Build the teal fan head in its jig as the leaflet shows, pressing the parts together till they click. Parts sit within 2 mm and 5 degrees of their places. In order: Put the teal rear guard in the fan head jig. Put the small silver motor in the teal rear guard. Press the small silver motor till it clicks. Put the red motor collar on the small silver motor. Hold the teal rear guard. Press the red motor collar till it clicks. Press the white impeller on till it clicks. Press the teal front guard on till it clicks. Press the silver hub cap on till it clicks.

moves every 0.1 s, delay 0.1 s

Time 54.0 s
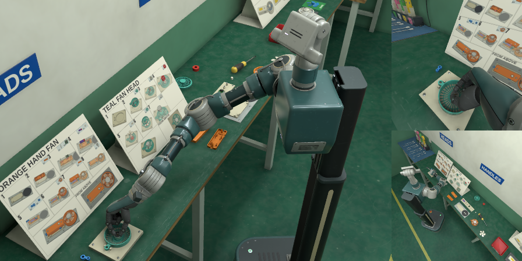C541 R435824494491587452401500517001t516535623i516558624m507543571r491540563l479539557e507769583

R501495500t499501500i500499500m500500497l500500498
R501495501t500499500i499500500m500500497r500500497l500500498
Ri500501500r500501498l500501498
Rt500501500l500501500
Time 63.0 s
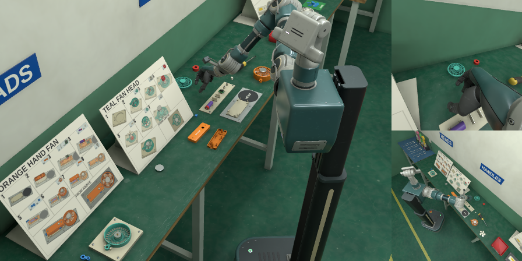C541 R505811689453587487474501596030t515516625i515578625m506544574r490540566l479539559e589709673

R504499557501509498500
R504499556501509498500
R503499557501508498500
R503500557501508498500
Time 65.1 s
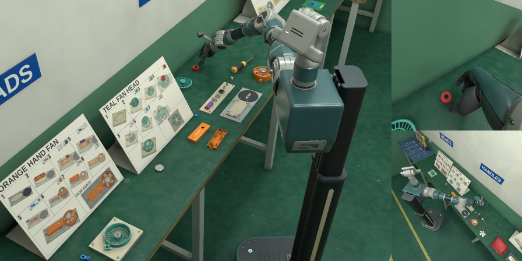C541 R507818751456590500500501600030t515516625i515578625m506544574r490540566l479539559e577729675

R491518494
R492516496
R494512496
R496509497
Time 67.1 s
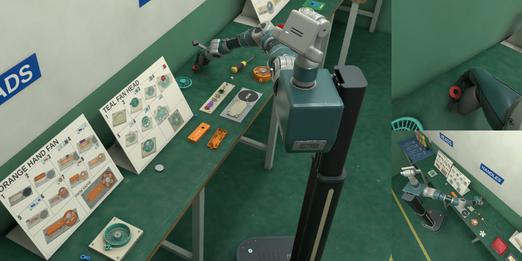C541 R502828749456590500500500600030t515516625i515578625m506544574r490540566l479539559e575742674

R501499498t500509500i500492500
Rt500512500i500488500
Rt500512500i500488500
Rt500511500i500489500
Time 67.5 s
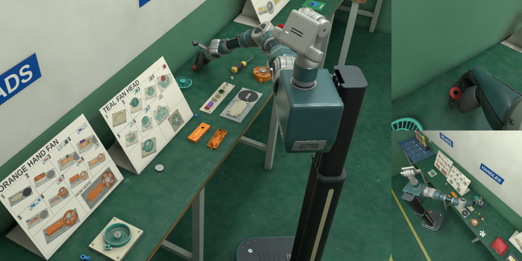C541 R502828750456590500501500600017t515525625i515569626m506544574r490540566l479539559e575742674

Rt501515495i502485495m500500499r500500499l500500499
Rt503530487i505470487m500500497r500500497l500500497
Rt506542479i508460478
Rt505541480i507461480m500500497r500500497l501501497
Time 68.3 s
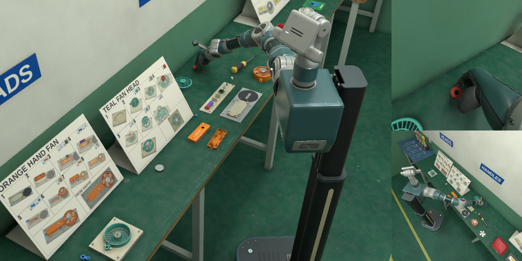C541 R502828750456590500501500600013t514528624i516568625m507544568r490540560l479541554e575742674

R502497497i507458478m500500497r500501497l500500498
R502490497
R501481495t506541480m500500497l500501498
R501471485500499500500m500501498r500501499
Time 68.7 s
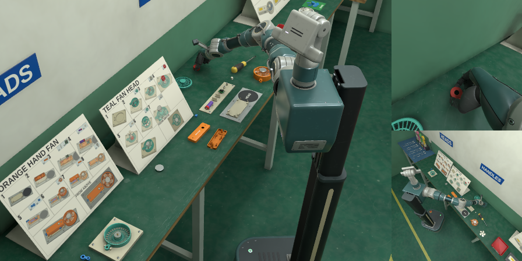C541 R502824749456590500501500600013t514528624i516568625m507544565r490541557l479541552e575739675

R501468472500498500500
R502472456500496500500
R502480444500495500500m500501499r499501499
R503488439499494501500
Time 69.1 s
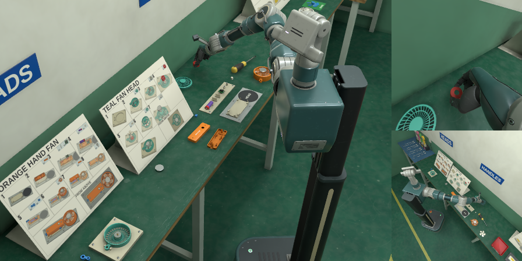C541 R502815737456590499497500600013t514528624i516568625m507545563r490542557l478541551e577723675

R502493439499494501500
R502497439499493501500
R501499439499493501500
R501500439499492502500
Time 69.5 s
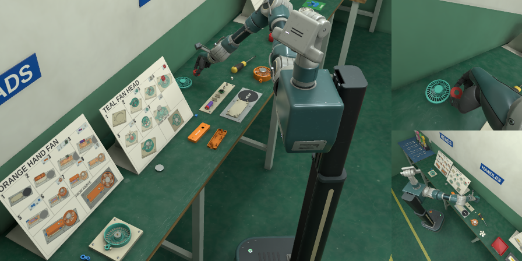C541 R502812710455589494487500599014t514528624i516568625m507546562r490542556l478541551e582710673

R501500440499492502500
R501500440499492502500
R500500440499492502500
R500500440499492502500
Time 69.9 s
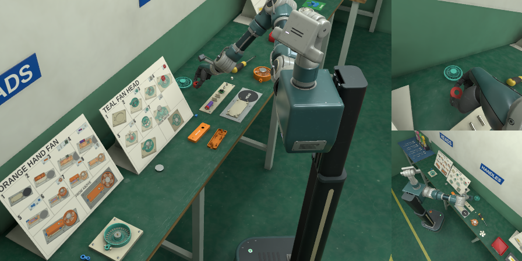C541 R503812689454588489478500598014t514528624i516568625m507546562r490542556l478541551e585709673

R501500440499491502500
R501500440499491503500
R500500440499491503500
R497500440499491502500
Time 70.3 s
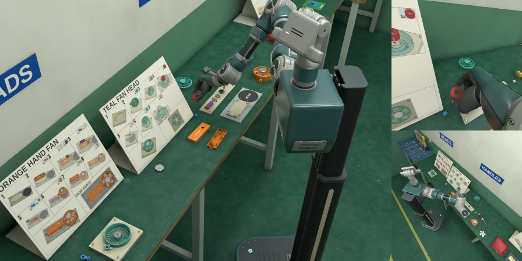C541 R503812664452586483466500594014t514528624i516568625m507546562r490542556l478541551e585711674

R495500440499491502500
R492500441499491502500
R490500441499491502500t507541480r500501500
R486500442499491502500
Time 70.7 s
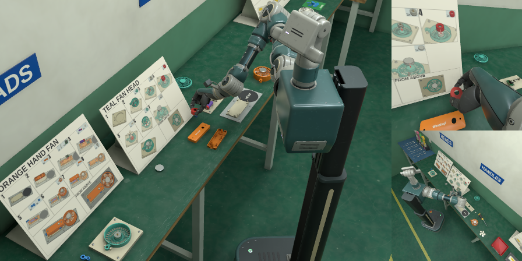C541 R499812637453584475454500589014t515528624i516568625m507546562r490542556l478541551e579725675

R484500442499490501500
R480500443499490501500
R478500444499490500500
R477500445500491500500
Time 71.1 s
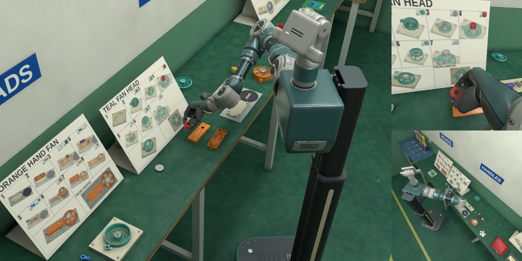C541 R492812614456584468442501582014t516528624i516568625m507546562r490543556l478541551e570745673

R476499445501491500500
R475499445501491500500
R475499445501491499500
R475499445501491499500
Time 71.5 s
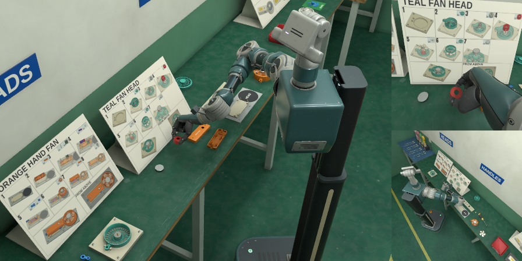C541 R483812595460584464434500575014t516528624i516568625m507546562r490543556l478541551e560760666

R475499445501491499500
R476499445502491499500e461524463
R476499445502491499500e461518461
R475499445502491499500e462515459
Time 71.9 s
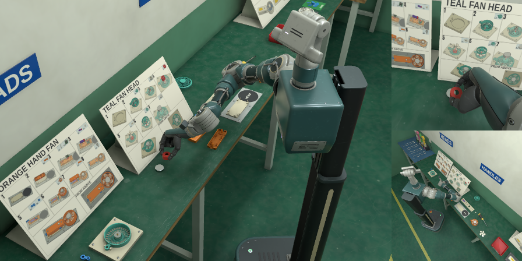C541 R471812570467586461424500565014t516528624i516568625m507546562r490543556l478541551e540776648

R476499446502491498500e465512457
R476499446502492498500e467508456
R476498446502492499500e469504455
R476499445502492500500e471502454
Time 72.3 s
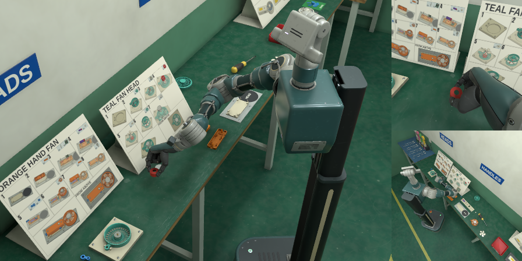C541 R461812548474588460417501555014t516528624i516568625m507546562r490543556l478541551e526779629

R476499445501492500500e473500453
R476499445501493500500e476497452
R476499446501493500500e478494451
R476500446501494500500e481492450
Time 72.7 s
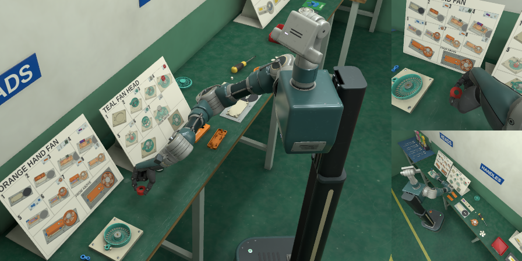C541 R452812529479589460412500547014t516528624i516568625m507546562r490543556l478541551e518779615

R476501446501494500500e484491449
R476503446500494500500e487490447
R476506447500494500500e491489447
R479511454500495501500e493487451
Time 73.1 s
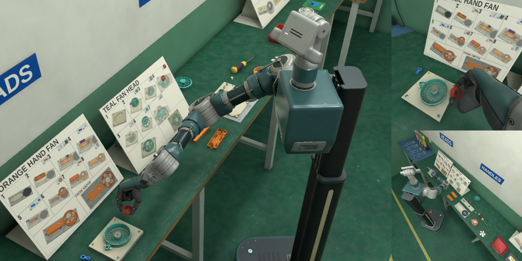C541 R440814504484590459408501538014t516528624i516568625m507546562r490543556l478541551e510774588

R484515462500497501500t504540481e495484459
R490516478e495485474
R495514490499499501500e496489487
R499509499
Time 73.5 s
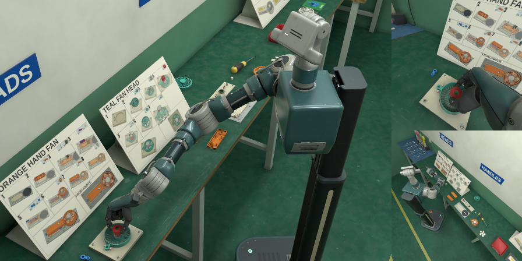C541 R435820493485590459406500535014t515528624i516567625m507546562r490543556l478541551e508769576

hold
hold
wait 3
R501500501
R500501502
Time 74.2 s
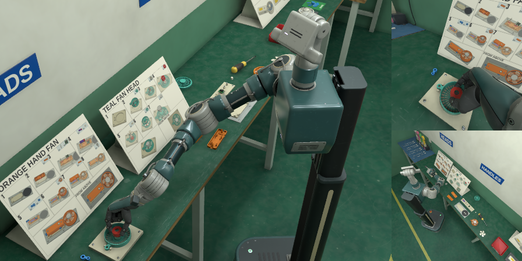C541 R435821493484589458406500534014t515528624i516568625m507546562r490543556l478541551e508768577

R500501503
hold
hold
hold
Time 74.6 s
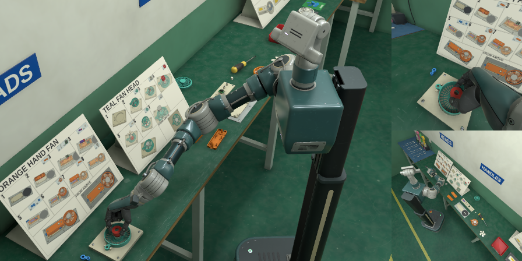C541 R435821494484589458406500535014t515528624i516568625m507546562r490543556l478541551e508769577

R501500499
R501502497e498496495
R501504497e497494495
R501505498e498495495
R501505500e498497496
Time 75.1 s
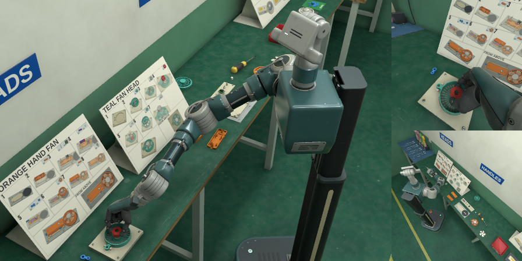C541 R435823493485590458406500535014t515528624i516568625m507546562r490543556l478541551e507767576

R501505500e499499496
R501505500e500501496
R501505500e502503496
R501505500
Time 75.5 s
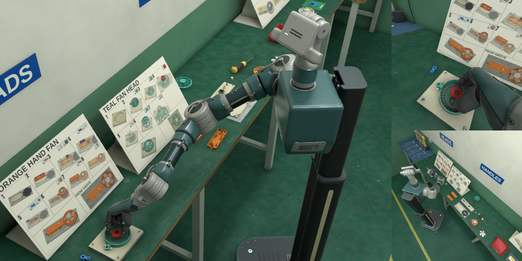C541 R435825493485590458406500535014t515528624i516568625m507546562r490543556l478541551e508767576

R502505500
R502506500
R502506500
R502508501
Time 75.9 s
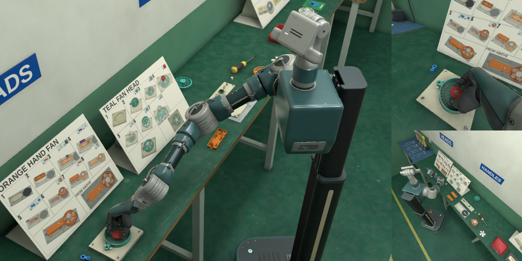C541 R435826493484589458406500534014t515528624i516567625m507546562r490543556l478541551e508768575

R502510501501501499500
R502512501
R502514501
R502516501t504541480i507459479
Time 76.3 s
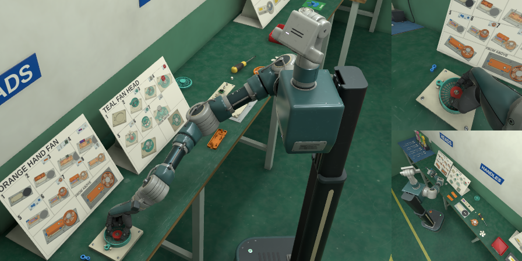C541 R435827493484589458406499535014t516528624i516567625m507546562r490543556l478541551e508768574

R502518501
R502521501
R499501499500500500500
R500501500501500499500
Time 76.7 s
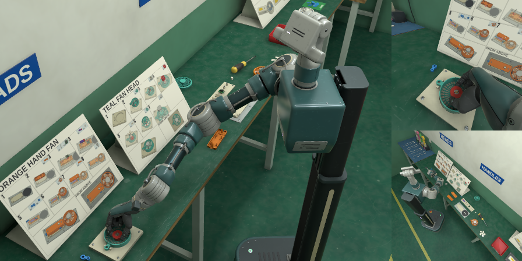C541 R435827493483589458406499534013t517529624i516568625m507546562r490543556l478541551e509769574

hold
hold
hold
R501503500
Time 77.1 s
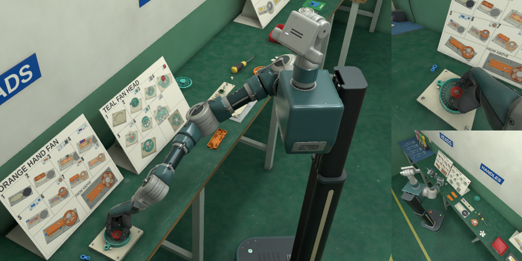C541 R435827493484589458406499534013t516529624i515568625m507546562r490543556l478541551e509769575

R501503500500501499500t503533486i506465485
R502502501t501514496i502486496
R502501501t500499500i500501500
Ri499501500
R501499500t500499500i500501500
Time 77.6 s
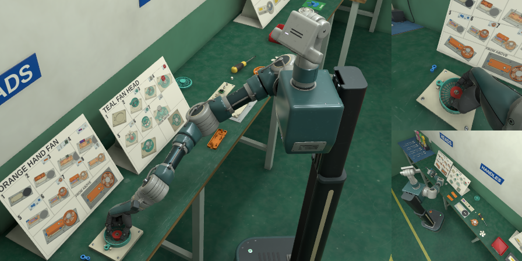C541 R435827493484589458406500535016t516527624i515569625m507546562r490543556l478541551e509769575

Rt500499500i500502500
Rt500495500i500505500m500500501r500500501l500500501
Rt499492500i500506500m500499505r500498503l500500503
Rt499494500i500503500m500499506r500499503l500499503
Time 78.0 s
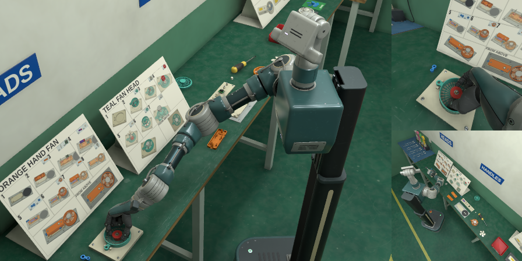C541 R435827493484589458406500535020t516524624i515573625m507546563r490543557l478541551e508769575

Rt499498500i500499500m500500506r500498506l501498505
R502497501m500500506l500499503
R502495501m500499505r500499505l500500503
R501494501r500500502l500500502
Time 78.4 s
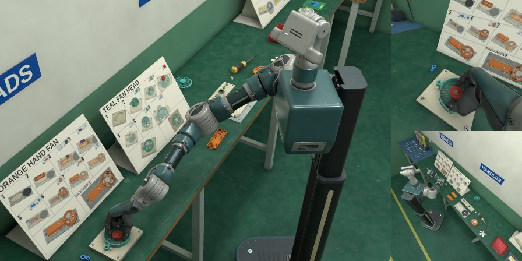C541 R435826493484589458406500535026t515519624i515575625m507544572r490540563l478540557e508769576

R501494501r500500502
R501494501m500500501l501500501
R501494502l501500501
R501495502
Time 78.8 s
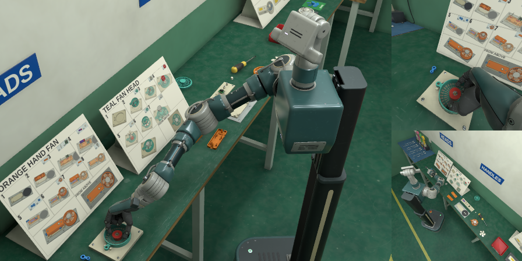C541 R435824494484589458406500535025t515519624i515575625m507544574r490540566l478540558e508768576

R501495501l500499501
R501496500
hold
hold
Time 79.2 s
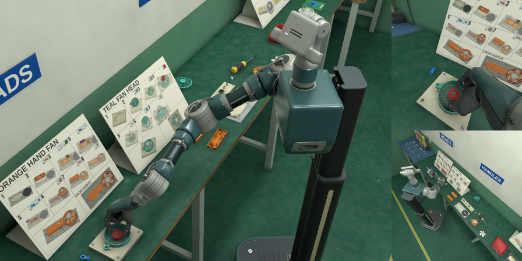C541 R435822494484589458406500535025t515519624i515575625m507544574r490540566l478539560e507768577

Rt500501500i500499500
Rt500507500i500493500
Rt500511500i500489500
Rt500510500i501489500
Rt500504500i500496500
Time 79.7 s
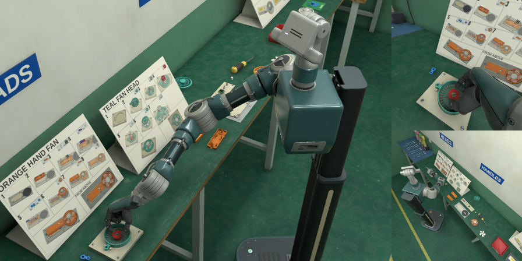C541 R435822494484589458406500535013t515527624i515566625m507544574r490540566l478539560e507767578

Rt500508498i501491498m500500499r500500499l501500499
Rt500499500i500499500m499500500r500500501l501500500
Rt500501501i500498501r500500501
Rt500500501m500500501
